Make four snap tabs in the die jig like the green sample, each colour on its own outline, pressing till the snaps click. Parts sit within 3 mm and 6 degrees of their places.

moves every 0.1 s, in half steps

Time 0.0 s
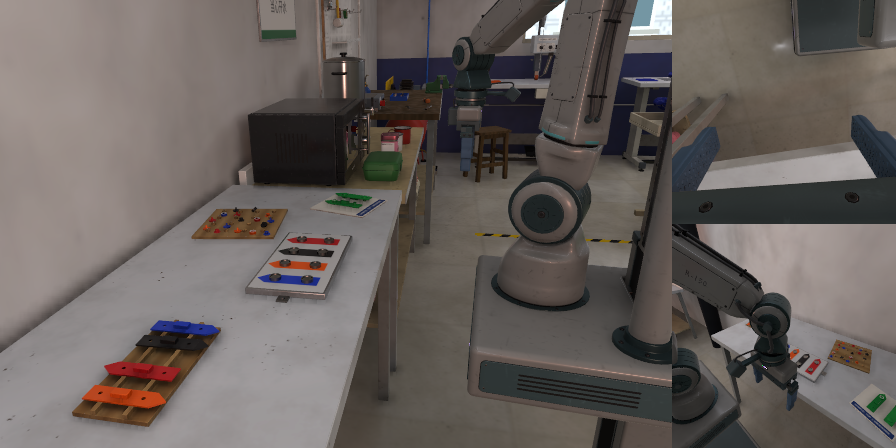C521 R573573524500600501470501405110e599477449

hold
B500500498
B500500491
B500500482
B500500471
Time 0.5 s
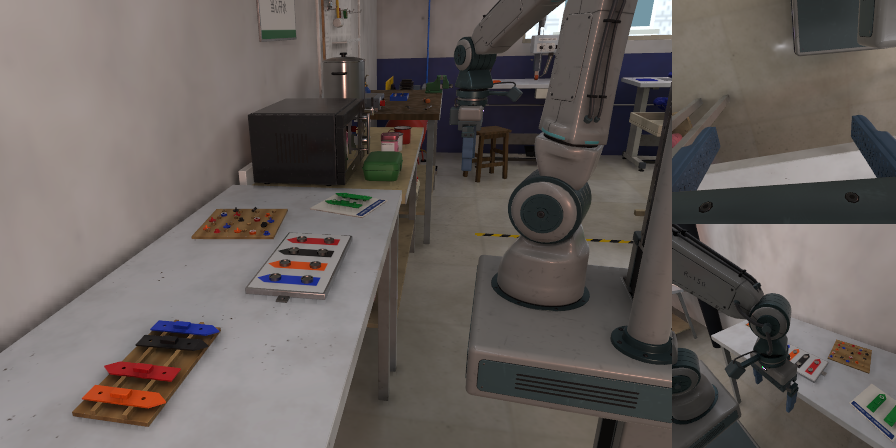C521 R574573525500600501468501405110e599477449

B500500463
B500500454
B500500447
R503500501 B500500440
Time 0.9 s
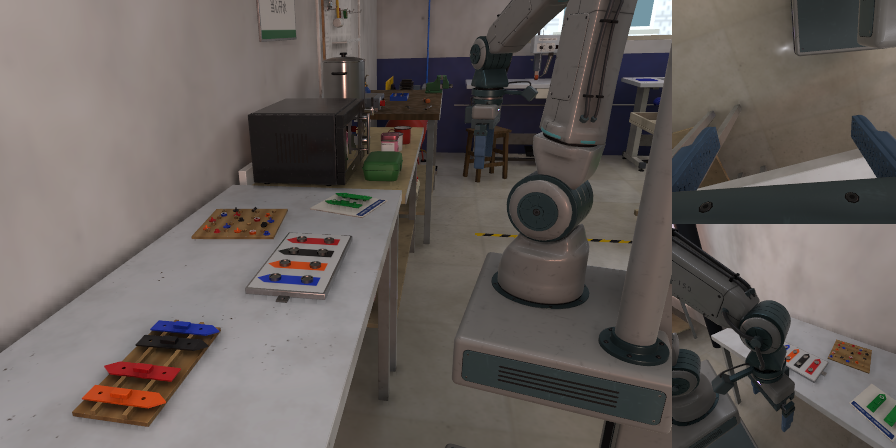C521 R583573528500600501458501409110e600477449

B500500435
B500500429
B500500424
B500500419
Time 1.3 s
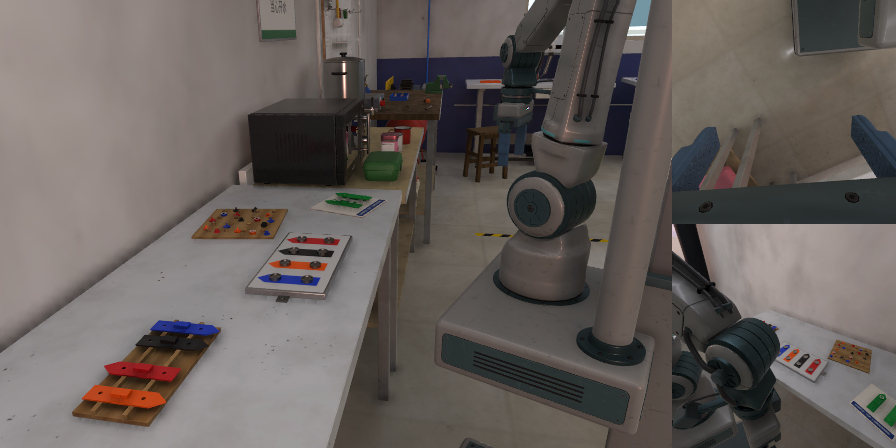C521 R602573530500600500439501420110e601477450

B500500416
B500500414
B500500414
B500500414
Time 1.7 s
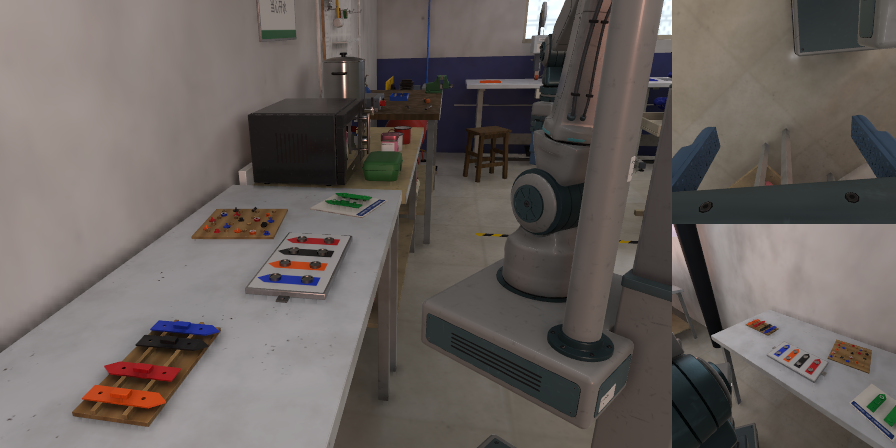C521 R623573528500600500422501438110e603477450

B500500414
B500500416
B500500420
B500500424
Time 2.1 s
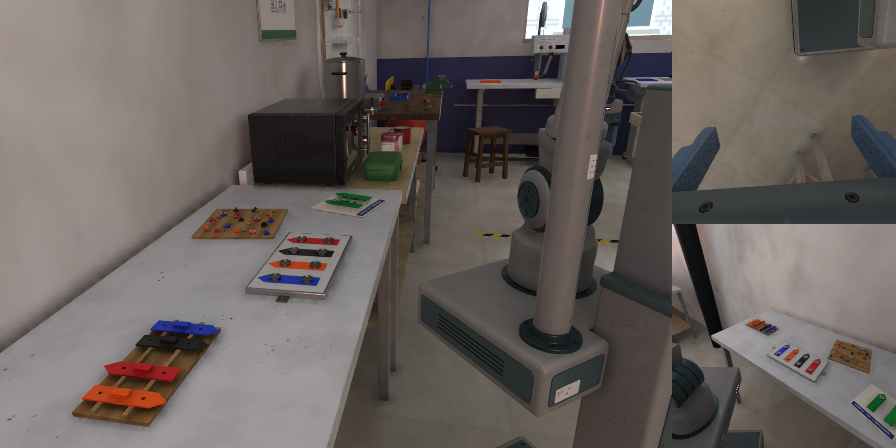C521 R640573521500600500410501456110e604477450

B500500429
B500500435
B500500442
B500500449
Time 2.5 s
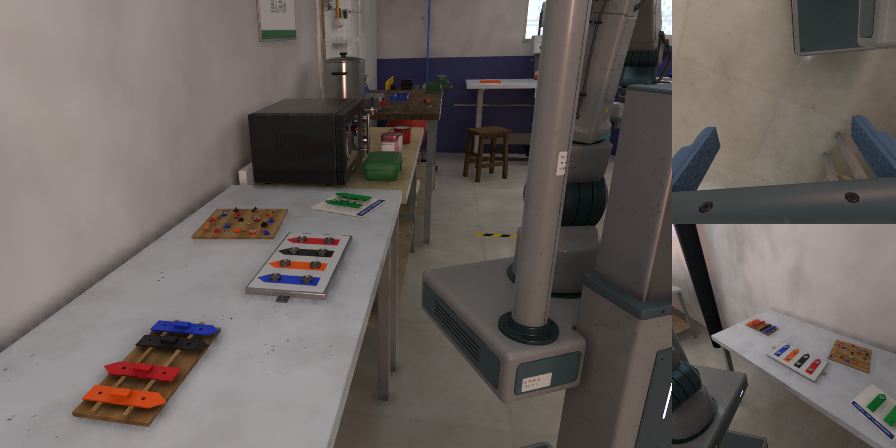C521 R657573511500600500403501476110e605477450

B500500457
B500500465
B500500474
R498500502 B500500483
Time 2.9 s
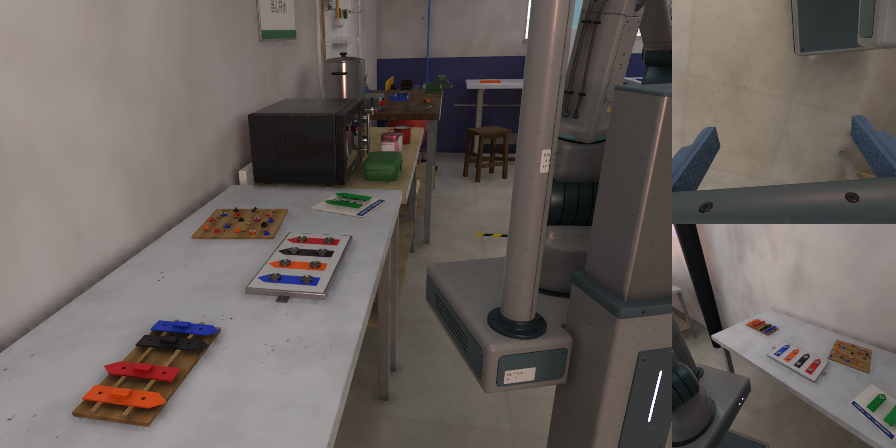C521 R663573506501600500401501486110e606477449

B500500493
B501500501
B502500510
B504500520
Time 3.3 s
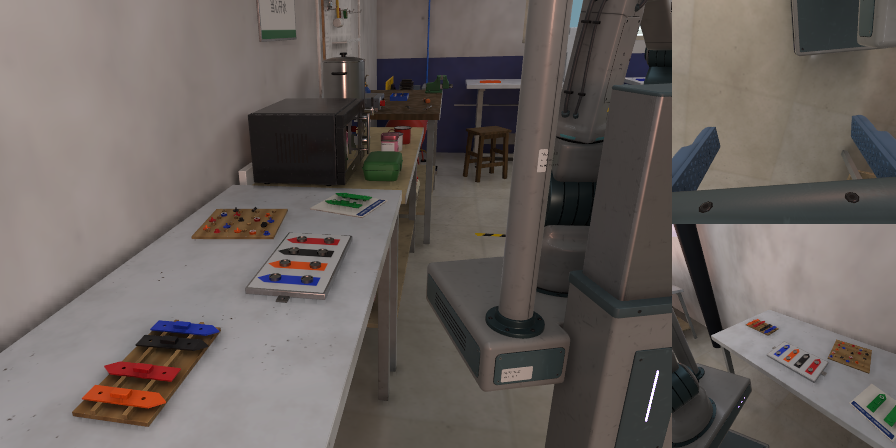C521 R664573505501600500401501488110e606477450

B507500529
B509500537
B511500544
B512501551
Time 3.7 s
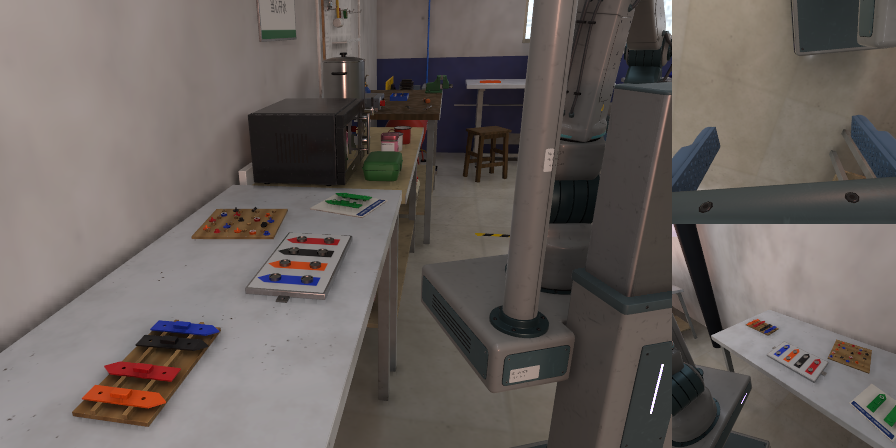C521 R658573513501600500402501480110e605477453

R498500502 B514501558
R498500502 B515501563
B517501568
B518501574
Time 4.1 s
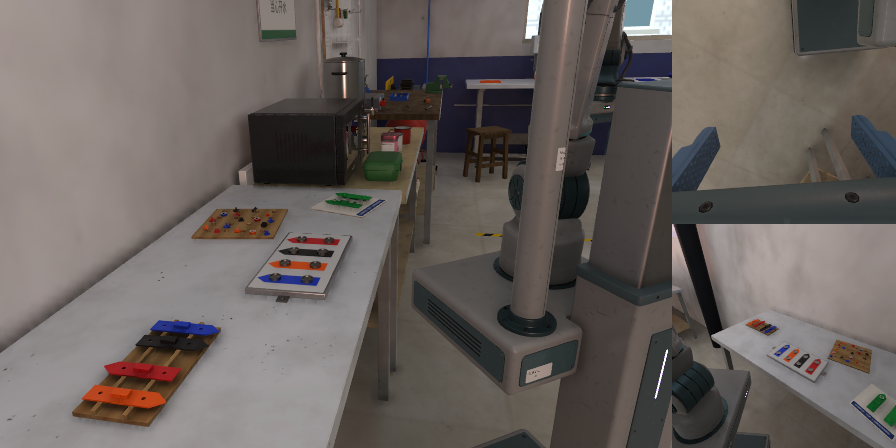C521 R642573529500600500408501461110e602477460

B519502579
B519502582
B520502584
B521502585
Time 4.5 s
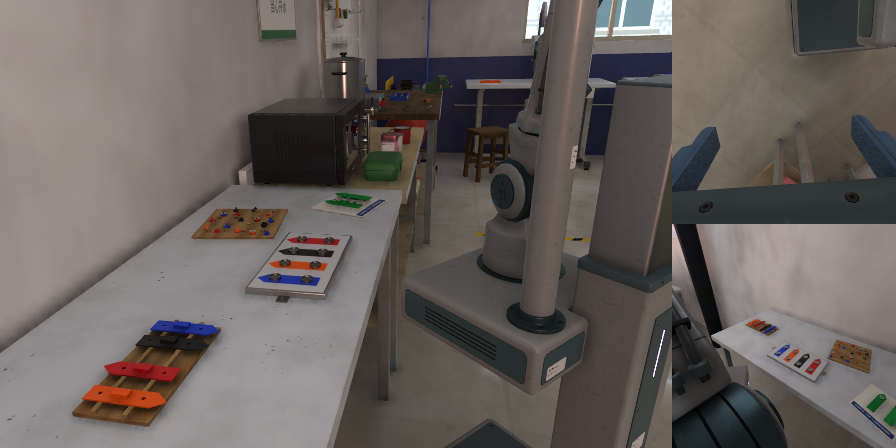C521 R619573544500600500420501440110e596477467

B521502586
B521502586
B521502585
B520502583
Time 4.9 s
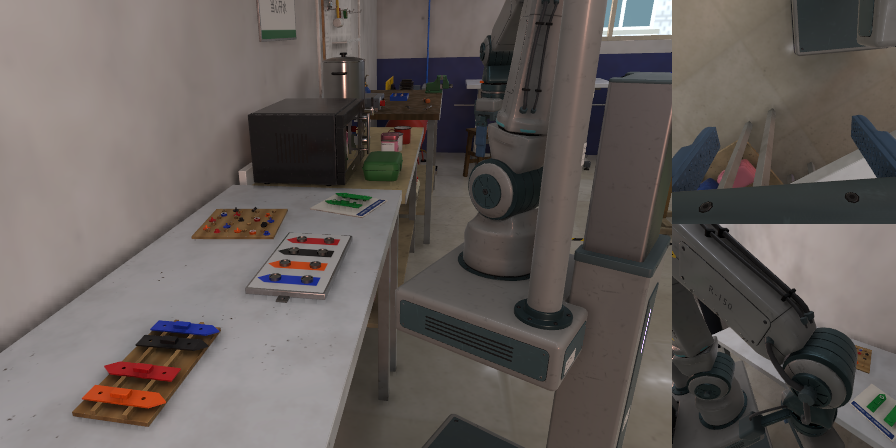C521 R591573553500600500437501422110e589477473

B519502580
B519502576
B518502572
B517502567
